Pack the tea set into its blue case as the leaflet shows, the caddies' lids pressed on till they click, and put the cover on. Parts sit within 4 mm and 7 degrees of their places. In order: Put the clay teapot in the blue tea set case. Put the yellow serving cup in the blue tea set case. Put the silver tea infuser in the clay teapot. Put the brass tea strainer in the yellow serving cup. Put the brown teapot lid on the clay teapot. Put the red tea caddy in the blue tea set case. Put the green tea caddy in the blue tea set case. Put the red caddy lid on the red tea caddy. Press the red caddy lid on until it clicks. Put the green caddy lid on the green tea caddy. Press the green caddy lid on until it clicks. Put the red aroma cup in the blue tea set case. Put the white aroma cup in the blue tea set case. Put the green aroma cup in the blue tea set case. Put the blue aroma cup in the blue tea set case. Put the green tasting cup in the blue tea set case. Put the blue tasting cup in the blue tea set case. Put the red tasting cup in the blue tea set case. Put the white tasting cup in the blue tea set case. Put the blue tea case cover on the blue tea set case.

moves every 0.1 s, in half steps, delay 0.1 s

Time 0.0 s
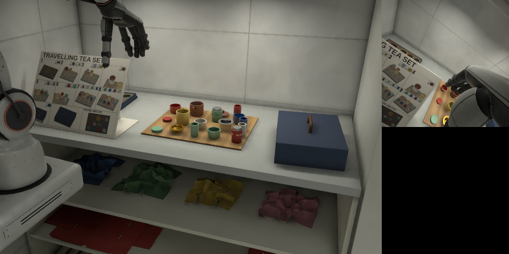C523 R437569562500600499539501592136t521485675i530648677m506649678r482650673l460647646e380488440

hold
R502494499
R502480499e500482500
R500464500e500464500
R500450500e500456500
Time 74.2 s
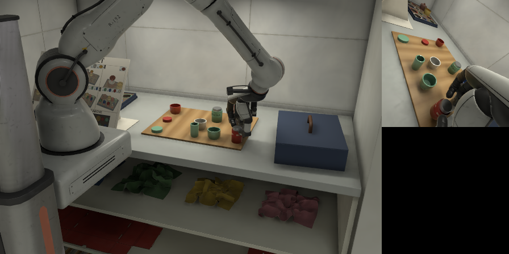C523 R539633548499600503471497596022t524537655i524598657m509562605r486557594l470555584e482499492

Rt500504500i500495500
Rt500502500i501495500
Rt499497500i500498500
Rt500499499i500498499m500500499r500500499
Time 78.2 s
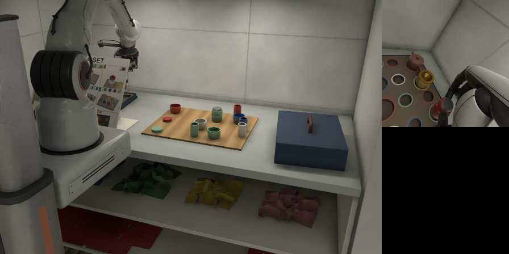C523 R413621663499600502470498596019t524539654i524593657m509564589r486561580l469559572e424505541

R450530540
R472532523
R491528511
R500516503
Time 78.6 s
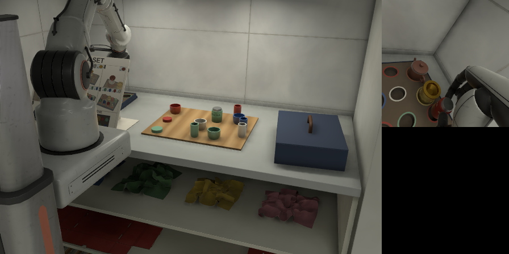C523 R407628668500600502471498596019t524539654i524593657m509564589r486561580l469559572e421512546

hold
hold
hold
hold
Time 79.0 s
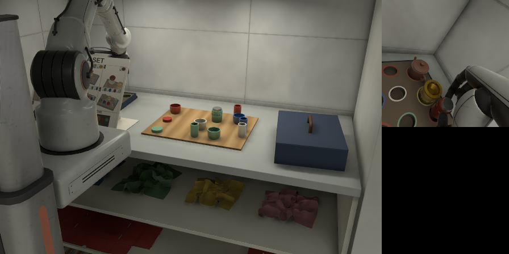C523 R408628668499600503471497596019t524539654i524593657m509564589r486561580l469559572e421512546

hold
R505498496
hold
hold
hold
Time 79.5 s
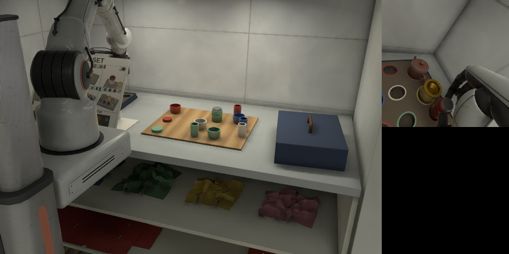C523 R408628668499600503471497596019t524539654i524593657m509564589r486561580l469559572e421512546

R502498496
R503504497
R503508497
R502510499
R500508497
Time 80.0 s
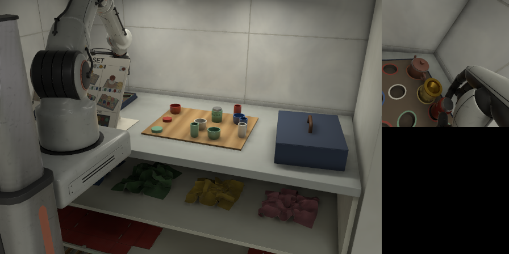C523 R408630668499600503471497596019t524539654i524593657m509564589r486561580l469559572e421513547

R500508497
R500508497
R502508499
R502508499
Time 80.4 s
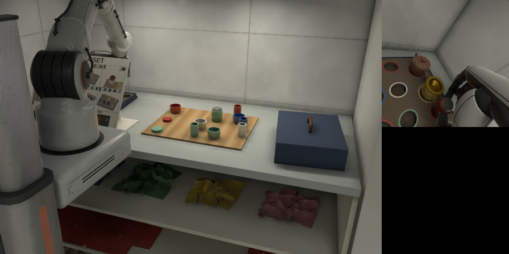C523 R408632668499600503471497596019t524539654i524593657m509564589r486561580l469559572e421515547

R502508496500500500500t500502499i500498499
R502506496t500501500i500499500
R500504497t500499500i500501500
R502502499t500498500i500502500
